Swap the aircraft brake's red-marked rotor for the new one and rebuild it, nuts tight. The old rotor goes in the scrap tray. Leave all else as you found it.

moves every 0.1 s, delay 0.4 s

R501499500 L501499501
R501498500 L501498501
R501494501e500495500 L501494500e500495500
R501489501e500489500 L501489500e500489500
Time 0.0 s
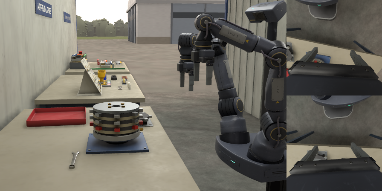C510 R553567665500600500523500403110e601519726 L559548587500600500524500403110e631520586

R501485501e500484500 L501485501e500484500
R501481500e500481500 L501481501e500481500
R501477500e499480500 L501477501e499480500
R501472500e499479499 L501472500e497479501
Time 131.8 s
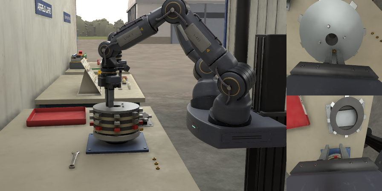C510 R466565669500600500600500510033e535472683 L465575598500600500565500424012e531479576

L501499499500443500500
L501499499500446500510
L501499499500468500507
L501499499499488500500
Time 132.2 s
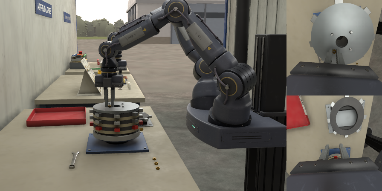C510 R466565669500600500600500510033e535472683 L465575598500600500600500500012e534480584

hold
hold
hold
L501500499500505500500
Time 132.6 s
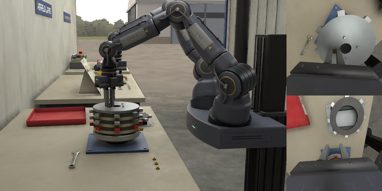C510 R466565669500600500600500510033e535472683 L465575598500600500581500559012e536482591

L501500499500525500500
L501499499501545500500
L502499499501556500500
L501499499500557500500
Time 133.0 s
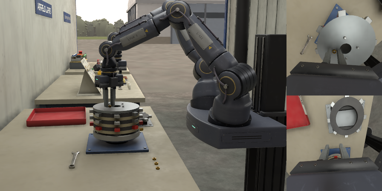C510 R466565669500600499600500510033e535472683 L465575598500600500581500558019e536483591

L501499499500557500500
L501499499500557500500
L501499499500558500500
L501499499500556500500
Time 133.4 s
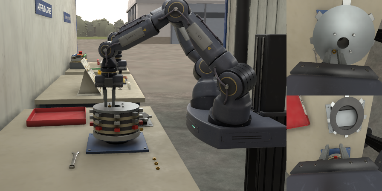C510 R466565669500600499600500510033e535472683 L465575598500600500600500494019e534481585

L501499499501556500500
L502500499501557500500
L502500499500557500500e494502487
L501499500500557500500
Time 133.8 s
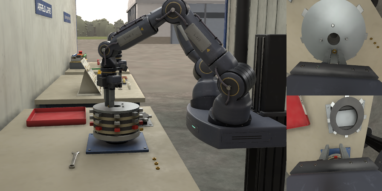C510 R466565669500600499600500510033e535472683 L465575598500600500559500419019e532480577

L501499500500556500500
L501499499500557500500
L501499499500558500500
L501499499501556500500
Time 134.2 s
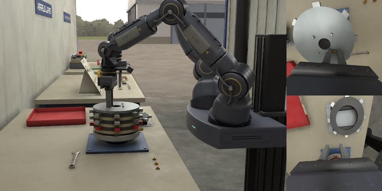C510 R466565669500600499600500510033e535472683 L465575598500600500476500403019e529480569

L501500499501557500500
L502500499500558501500
L502500500500557501500
L501499500500558500500
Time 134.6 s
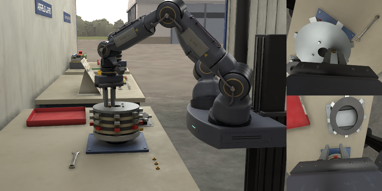C510 R466565669500600499600500510033e535472683 L465575598500600500411500455019e526481563

L501499499500557500500
L501499499500557500500
L501500499500557500500
L501500499500553500490
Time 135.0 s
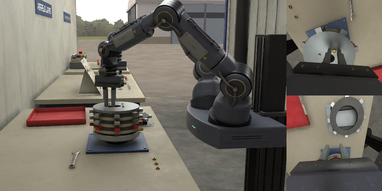C510 R466565669500600499600500510033e535472683 L465575598500600500408500540019e523484556

L501499499500532500500
L501499500500511500500
hold
hold
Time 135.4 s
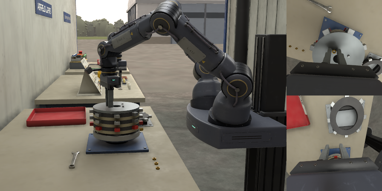C510 R466565669500600500600500510033e535472683 L465575598500600500471500596019e520487550

L502500500501500500495
hold
L502500500500500500504
hold
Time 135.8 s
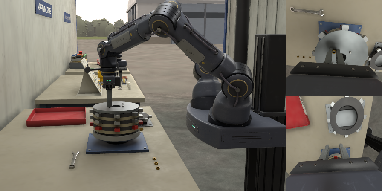C510 R466565669500600500600500510033e535472683 L465575598500600500490501599013e519489549

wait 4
L502499500500475500500
L502499500500451500500
L502499500500443500500
L502499500500442500500
